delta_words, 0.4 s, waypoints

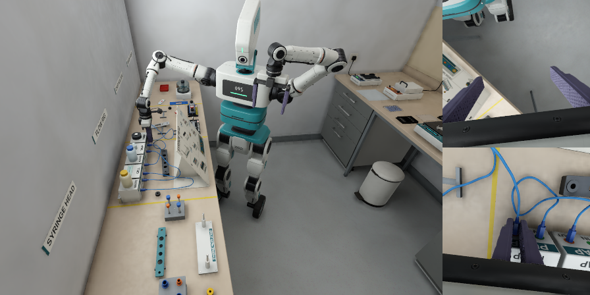R -429 936 1218, -1 100 0, 14 0 -99, 13. L 232 576 1009, 0 100 0, 90 0 -43, 128. Base. Camera 985, 1 63 78, 100 -2 0

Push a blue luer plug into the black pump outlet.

R right 1 tipaway 0 open 15 L right 0 B500500500
